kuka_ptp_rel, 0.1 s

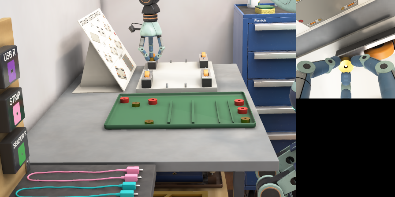R joints 13 42 64 3 63 123, 595 -142 828, 0 0 -100, -73 -68 0, 21, tips 0 -18 146, 17 9 146, -15 10 146. Torso joints 159. Base. Camera 208 1843 1238, 19 -94 -28, -98 -19 -4

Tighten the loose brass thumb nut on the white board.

PTP_REL {A1 -0.01, A2 0.01, A3 -0.02, A4 0.02, A5 0.00, A6 11.96}
GRIP(6.5)
SET_thumb({thumb_x 0.0, thumb_y -2.5, thumb_z 1.1})
SET_index({index_x 1.6, index_y 1.1, index_z 2.0})
SET_middle({middle_x -2.9, middle_y 2.0, middle_z 2.0})
